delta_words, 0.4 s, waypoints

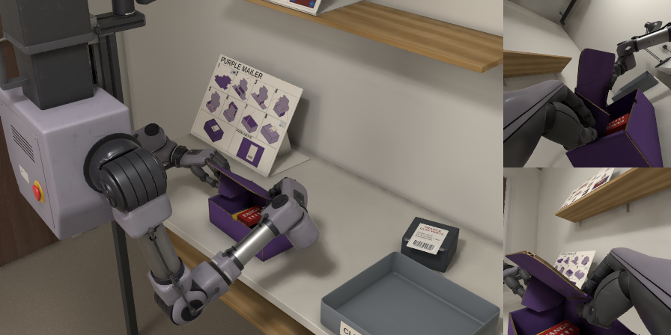R 36 959 1526, -46 54 70, 37 -60 71, 5, tips 12 27 124, 20 46 124, 5 48 125, -11 47 120, -28 48 109. L -102 1006 1662, 65 68 -32, -61 73 30, 3, tips 15 -38 125, 21 -56 126, 5 -55 126, -12 -56 122, -30 -57 109. Base. Camera 1872, -1 50 87, 100 2 0

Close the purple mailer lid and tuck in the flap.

R left 1 down 4 tipnear 1 ccw 1 tipleft 1 close 5t500524492i499490496m500487492r500499500l500500500 L left 24 up 39 away 10 open 2t500500500i500497501m500499500r500500500l500500500
